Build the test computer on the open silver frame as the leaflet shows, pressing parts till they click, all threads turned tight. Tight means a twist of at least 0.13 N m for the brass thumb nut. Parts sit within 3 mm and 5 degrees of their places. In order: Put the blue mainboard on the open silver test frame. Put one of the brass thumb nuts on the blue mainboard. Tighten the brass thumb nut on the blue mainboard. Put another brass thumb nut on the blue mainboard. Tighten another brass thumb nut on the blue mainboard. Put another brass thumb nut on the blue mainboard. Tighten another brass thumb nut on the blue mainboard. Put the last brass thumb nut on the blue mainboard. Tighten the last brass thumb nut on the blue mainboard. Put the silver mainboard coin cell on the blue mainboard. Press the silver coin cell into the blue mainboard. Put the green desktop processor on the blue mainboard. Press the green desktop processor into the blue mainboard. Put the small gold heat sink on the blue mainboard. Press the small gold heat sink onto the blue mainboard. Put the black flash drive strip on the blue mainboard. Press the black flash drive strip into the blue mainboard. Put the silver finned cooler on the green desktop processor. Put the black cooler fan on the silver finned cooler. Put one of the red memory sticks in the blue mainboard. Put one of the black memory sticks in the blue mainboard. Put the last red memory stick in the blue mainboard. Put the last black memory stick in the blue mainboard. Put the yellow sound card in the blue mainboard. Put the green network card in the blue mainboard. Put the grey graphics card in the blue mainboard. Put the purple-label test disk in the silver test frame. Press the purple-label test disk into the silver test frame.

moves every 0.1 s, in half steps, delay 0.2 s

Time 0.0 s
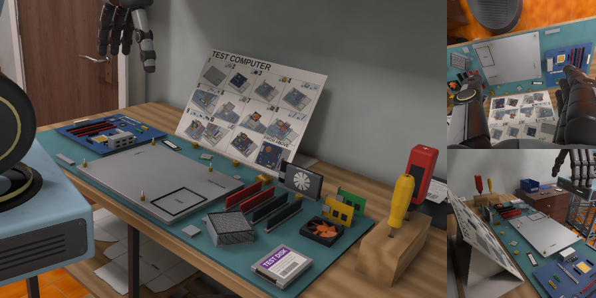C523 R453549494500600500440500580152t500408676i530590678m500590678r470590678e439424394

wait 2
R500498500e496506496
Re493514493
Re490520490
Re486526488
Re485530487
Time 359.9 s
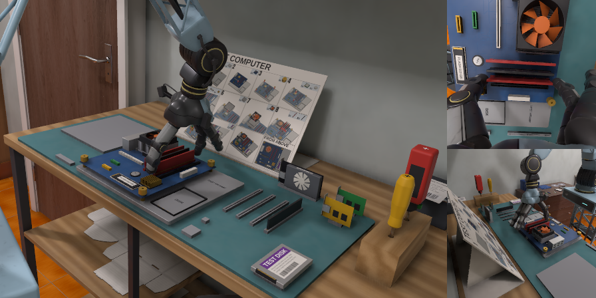C523 R481610493481597514564501577133t500420676i530623658m500576678r470623658e442462418

R499494499
R499492499
hold
R501498499t500501500
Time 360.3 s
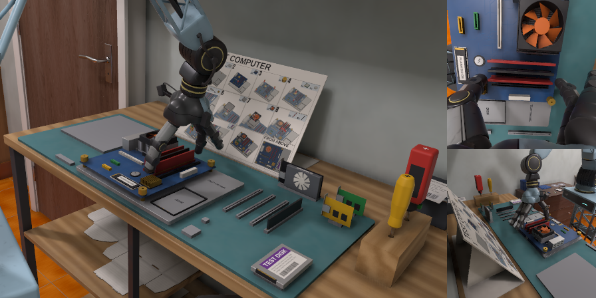C523 R481609492481597515564501577143t500416676i530625657m500581678r470625657e441462418

hold
hold
hold
R500486500
R500474500500498500500
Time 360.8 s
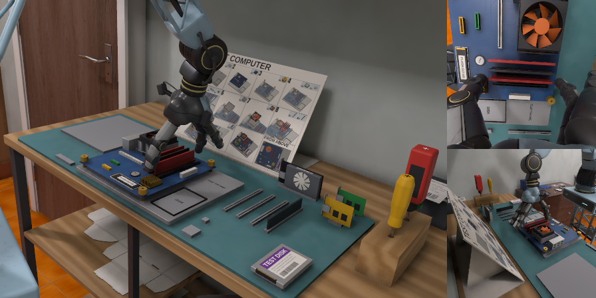C523 R481608492481597514564501577142t500417676i530625657m500581678r470625657e441461417

R504468496500494500500
R510474493500486500500t500499500m500501500
R523486486499468499500
R533496480497454497500
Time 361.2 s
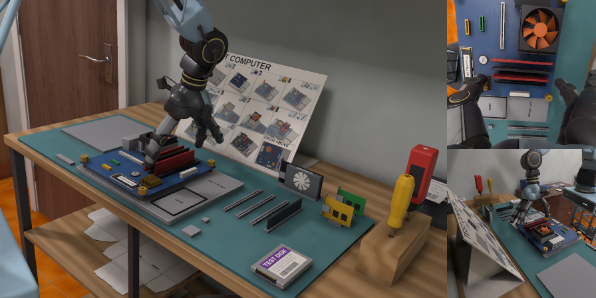C523 R481604492481597514562501578142t500417676i530625657m500581678r470625657e440460415

R543502476499442496500
R546502473499434496500
R549502470497432494500e525512509
R549504470499434493500e521510508
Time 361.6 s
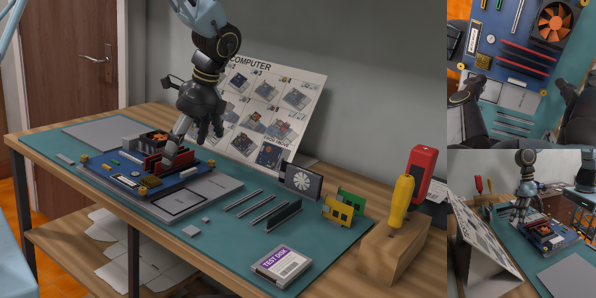C523 R488602488480598507534500594144t500416676i530625657m500583678r470625657e444461415

R547502472500434494500e520508501
R548502469500432494500
R549502470500432494500
R546502470503432494500
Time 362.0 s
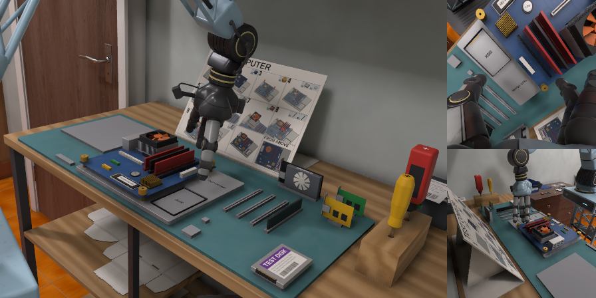C523 R498602481482598497484500599144t500416676i530625657m500583678r470625657e450463415

R548502469503432494500
R548502469503434494500
R546502470503434494500
R548502469504432496500
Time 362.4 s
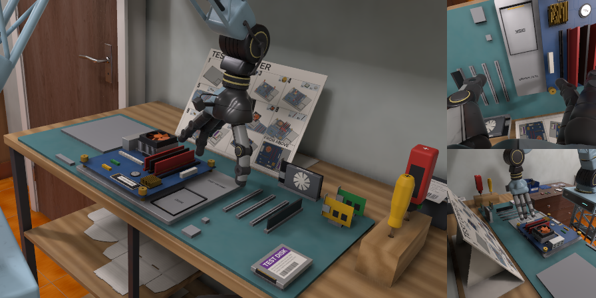C523 R509603474489599492437500577144t500416676i530625657m500583678r470625657e455464412

R548502469504432496500
R549502467506432497500
R548502469506434497500
R549502467506434497500
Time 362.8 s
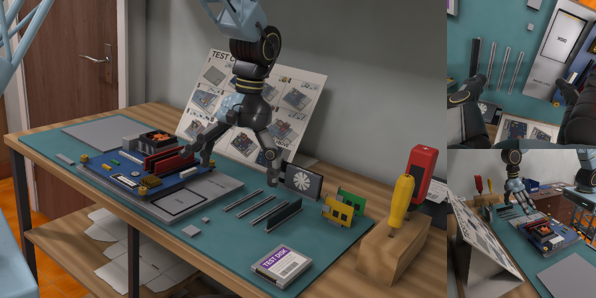C523 R519603468496600491407500536144t500416676i530625657m500583678r470625657e459464407

R548502469504432499500e523500472
R549502467506432500500e528502471
R549502467504434502500
R546502470504438502500
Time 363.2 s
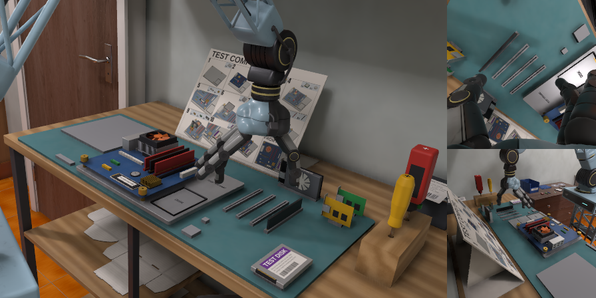C523 R530604461501600494401500485144t500416676i530625657m500583678r470625657e465463401

R533500480504454502500
R520500486503472500500
R513502490501480501500e525506468
R512502492501482501500e539512452
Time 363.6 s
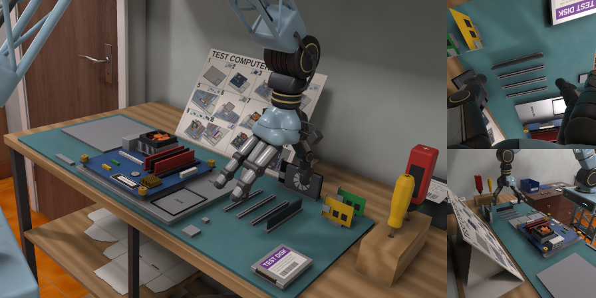C523 R539604455501600498417499444144t500416676i530625657m500583678r470625657e471465394

R514502489501484501500e545516443
R513500490501484501500e548518440
R514504492501482501500e553526436
R516508491503482500500e553530439
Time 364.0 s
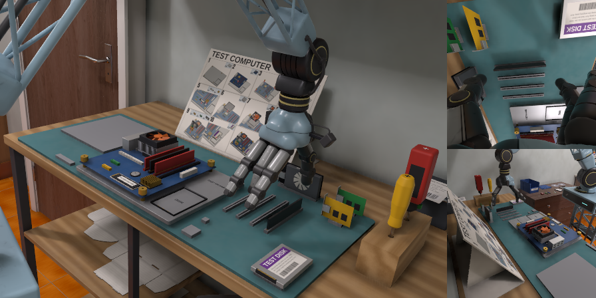C523 R542605453500600499426499433144t500416676i530625657m500583678r470625657e478467385

R510514493503486500500e539524460
R503514497e523514484
R500510500500498500500
R500504500
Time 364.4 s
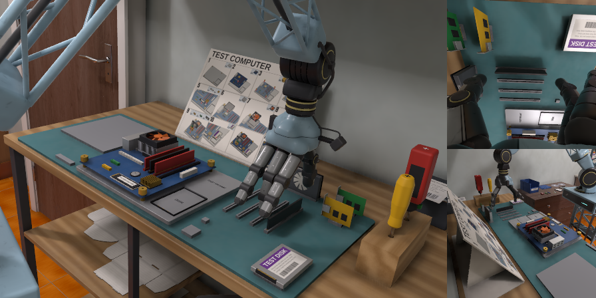C523 R545606451500600500435500424144t500416676i530625657m500583678r470625657e488472373

hold
hold
R500508500
R500516500500502500500e517514492
R501526499e529524484
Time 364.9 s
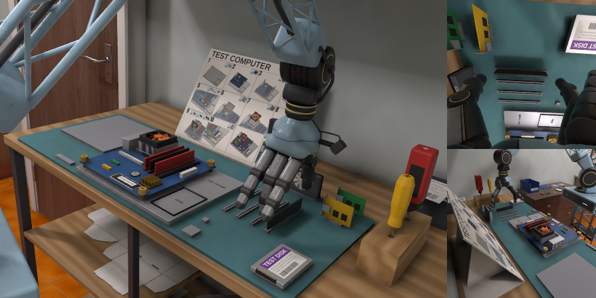C523 R545608451500600500436500423144t500416676i530625657m500583678r470625657e490473373

R503530497e532526481
R500524500e527524485
R500516500e519516488
R497508500
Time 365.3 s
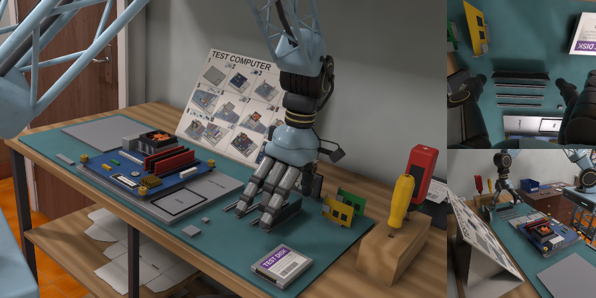C523 R545613451500600500435500424144t500416676i530625657m500583678r470625657e495477370

hold
hold
hold
Rt500502500m500498500
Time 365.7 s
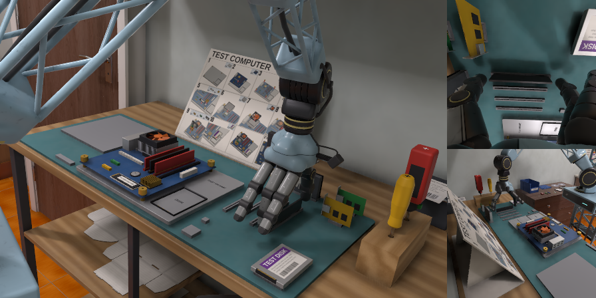C523 R545615451500600500435500424144t500416676i530625657m500583678r470625657e497479369

Rt500505500m500495500
Rt500505500m500495500
Rm500495500
Rt500502500m500495500
Rt500502500m500495500
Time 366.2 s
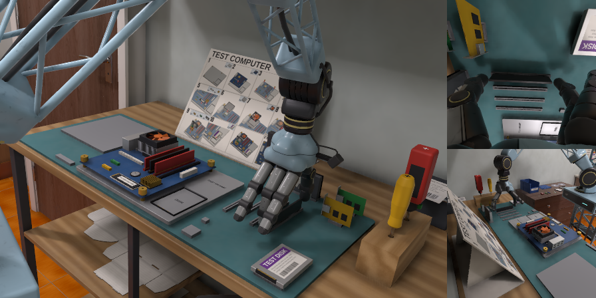C523 R545615451500600500435500424134t500420676i530625657m500578678r470625657e497479369

Rt500503500m500495500
Rt500499500m500499500
Rt500510502i500497503m500482502r500497503
Rt500523503i500493506m500462501r500493506
Rt500535502i500493506m500448496
Ri500492506m500449496r500492506
Rt500535501i500492506m500447495r500492506
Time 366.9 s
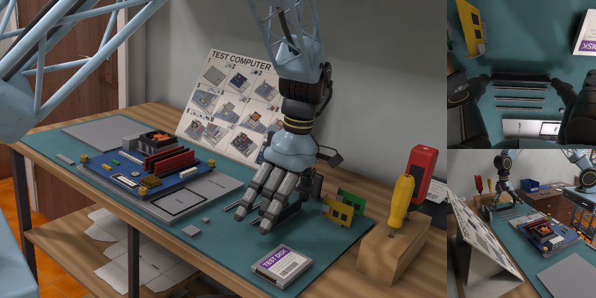C523 R545615451500600500435500424125t500422676i530622659m500571678r470622659e497479369

Ri500492506r500492506
Ri500492505r500492505
R500498500i500492505r500492505
R500486500i500492505r500492505e506504486
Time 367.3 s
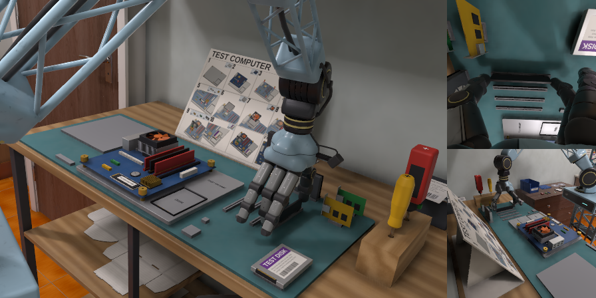C523 R545615451500600500435500424124t500424676i530613667m500571678r470613667e497479369

R500472500i500492505r500492505e508504473
R493464504e495496480
R477462514e483484497
R450468531e474478513
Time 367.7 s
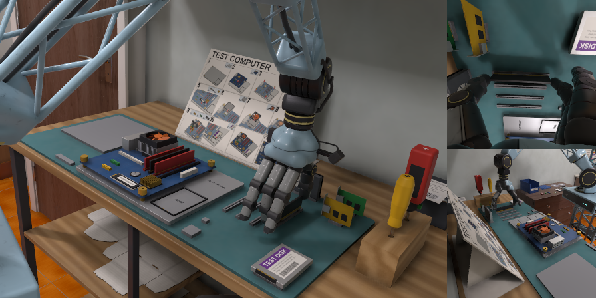C523 R545612451500600500435500424124t500424676i530603673m500571678r470603673e498479366

R425478546e471476528
R406488558e469478537
R396486565e468476544
R392488566e469480546
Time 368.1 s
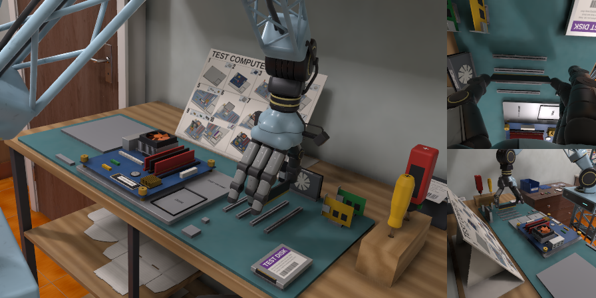C523 R535606457500600500435500424124t500424676i530600675m500571678r470600675e493475368

R392488566e469482546
R394488565500500503500e470486547
R395488564
R401490561
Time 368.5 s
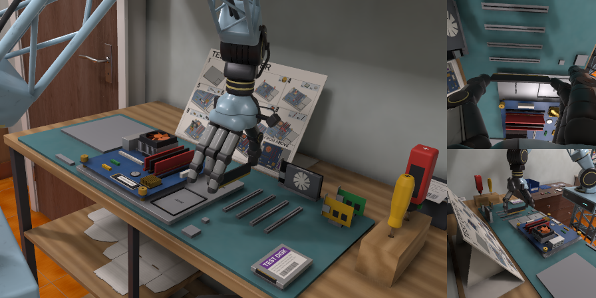C523 R512603471500600500435500424124t500424676i530600675m500571678r470600675e485470378

R411490554
R430494542
R448500533
R471508519
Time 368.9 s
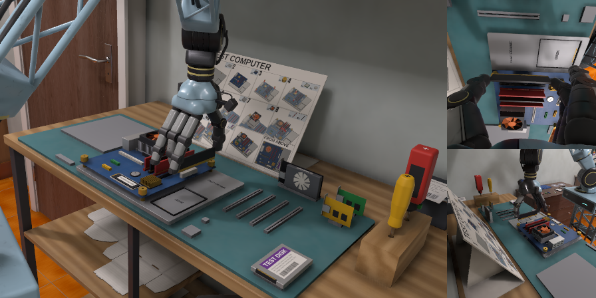C523 R491601485500600500435499424124t500424676i530600675m500571678r470600675e479468388

R488514508
R497510500
R499504499
hold
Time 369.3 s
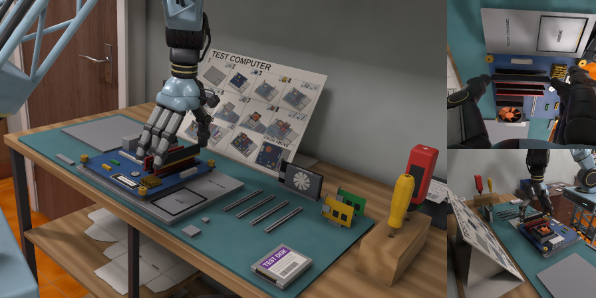C523 R484602489500600500435500424124t500424676i530600675m500571678r470600675e478469393

R500500500
hold
hold
R500506500
R500512500
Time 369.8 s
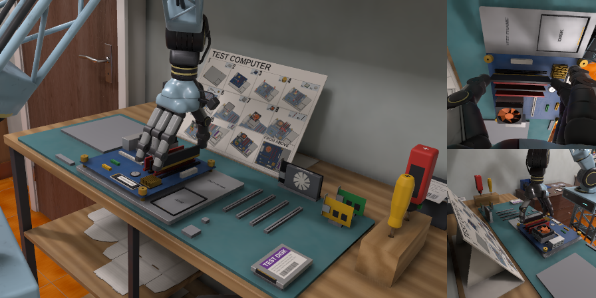C523 R484603489499600500435499424124t500424676i530600675m500571678r470600675e479469393

R500518500
R500522500
R500518500
R501512499
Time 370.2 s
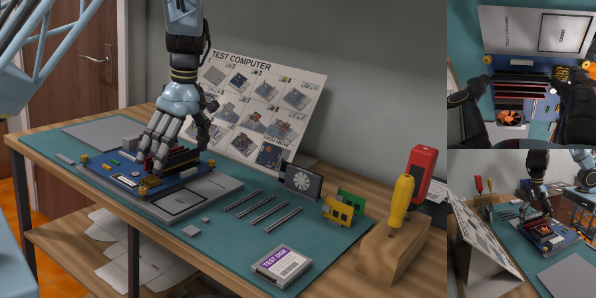C523 R484605489499600500435499424124t500424676i530600675m500571678r470600675e480470394

R501506499
hold
hold
R500506500
